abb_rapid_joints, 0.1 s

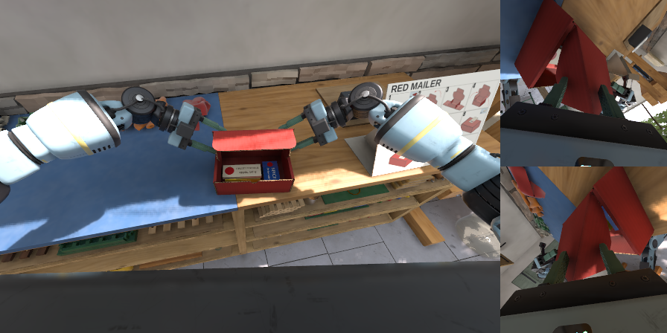R joints 85 41 -64 82 -64 64 -127, 565 -123 163, 0 82 -58, -46 -51 -73, 58. L joints 98 40 -85 83 -52 52 -129, 562 84 162, 0 -82 -57, 47 -50 72, 58. Torso joints 436. Base. Head -1 53. Camera 171 -2 558, 60 -2 -80, -3 -100 0
T_ROB_R: MoveAbsJ [85.1,40.6,-63.5,81.5,-64.0,64.3,-127.4], vmax, fine, tool0;
T_ROB_R: g_MoveTo 58.1;
T_ROB_L: MoveAbsJ [97.7,39.9,-84.5,83.3,-51.9,51.7,-129.0], vmax, fine, tool0;
T_ROB_L: g_MoveTo 58.2;
Set_torso [435.6];
Set_base [0.0,0.0,0.0];
Set_head [-1.5,53.5];

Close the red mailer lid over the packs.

T_ROB_R: MoveAbsJ [82.2,41.4,-63.7,83.5,-65.0,62.3,-134.1], vmax, fine, tool0;
T_ROB_R: g_MoveTo 57.7;
T_ROB_L: MoveAbsJ [94.8,40.5,-84.3,85.4,-54.4,49.5,-134.9], vmax, fine, tool0;
T_ROB_L: g_MoveTo 57.8;
Set_base [-0.1,0.1,0.0];
Set_head [-1.3,53.4];
